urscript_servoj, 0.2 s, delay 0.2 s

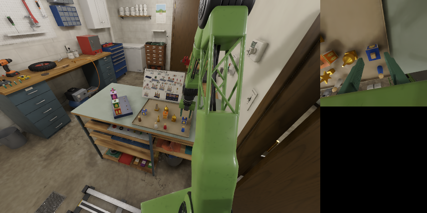R joints 18 28 129 0 23 14, 620 -182 76, 0 0 -100, -53 -85 0, 54. Torso joints 637. Base. Head -14 38. Camera 24 173 691, 77 -20 -61, -25 -97 0
servoj([0.3155, 0.4919, 2.2498, 0.0046, 0.4004, 0.2410])
rq_move(122)
set_torso([0.637])
set_base([0.000, 0.000, 0.0000])
set_head([-0.2504, 0.6605])

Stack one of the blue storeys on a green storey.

servoj([0.3149, 0.5162, 2.2604, 0.0032, 0.3653, 0.2428])
set_base([0.000, 0.000, -0.0002])
set_head([-0.2519, 0.6601])
